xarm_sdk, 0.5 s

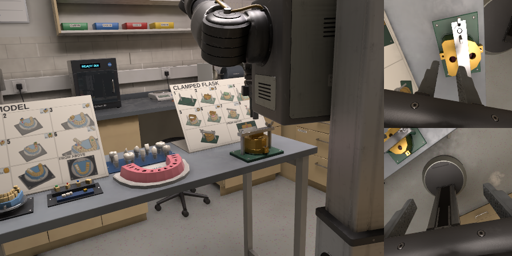R 295 -118 340, 0 0 -100, 0 -100 0, 110. L 454 46 147, 0 0 -100, -99 11 0, 30. Base. Camera -581 442 380, 96 -14 -24, -16 -98 -6
right.set_servo_cartesian([295.1, -117.7, 340.2, -179.8, 0.0, -0.1])
right.set_gripper_position(850)
left.set_servo_cartesian([453.6, 45.6, 146.5, -179.8, 0.3, -96.2])
left.set_gripper_position(228)
base.move(0.0, 0.0, 0.0)

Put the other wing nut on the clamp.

right.set_servo_cartesian([296.6, -124.2, 340.7, -179.9, 0.0, -0.1])
left.set_servo_cartesian([480.8, 177.3, 146.0, -179.1, 0.5, -74.4])
left.set_gripper_position(227)
base.move(0.1, 0.0, 0.0)
